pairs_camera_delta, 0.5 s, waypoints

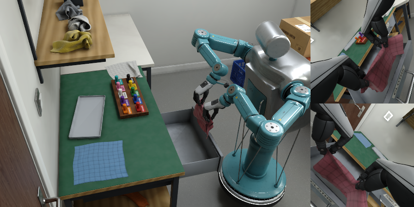R 256 -2 1633, -1 79 61, -95 18 -25, 0, tips 15 39 126, 20 53 126, 3 48 126. L 289 80 1531, -1 79 61, 99 10 -12, 0, tips 15 -37 125, 21 -51 126, 4 -50 127. Base. Camera 1901, 1 -79 -61

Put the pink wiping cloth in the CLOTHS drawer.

R: position x=-1 y=+16 z=+11 rotation rx=-0.1 ry=-0.1 rz=+0.1 grip=+1 thumb thumb_x=+1 thumb_y=+21 thumb_z=-8 index index_x=-1 index_y=-12 index_z=-5 middle middle_x=+1 middle_y=-7 middle_z=-3 | L: position x=-2 y=+28 z=+23 rotation rx=+0.0 ry=-0.1 rz=+0.1 thumb thumb_x=+2 thumb_y=-19 thumb_z=-7 index index_x=-1 index_y=+12 index_z=-5 middle middle_x=+0 middle_y=+9 middle_z=-4 | base forward=+0 left=+0 turn_left=+0.0
